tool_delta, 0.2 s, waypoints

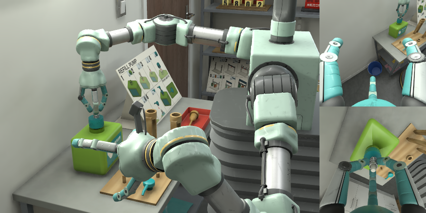R -237 594 1366, 1 100 1, 96 -1 -27, 20, tips 0 -18 146, 17 10 147, -15 9 146. L -105 441 761, -60 42 68, 61 -31 73, 142, tips 0 82 147, 71 -41 147, -71 -41 147. Base. Camera 813, -1 40 92, 100 1 0

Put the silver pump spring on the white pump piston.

R500500460502499500524t500484500i513508500m486508500 L500500500500500500500 B500501500
